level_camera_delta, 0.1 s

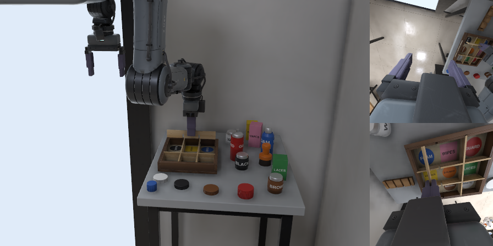R 22 477 1177, 0 100 1, -11 1 -99, 3. L -259 267 1186, 0 100 0, 99 0 -11, 94. Base. Camera 555, 0 35 94, 100 0 0

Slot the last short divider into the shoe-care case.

R499506477499499500497 L500500500500500500500 B500500500
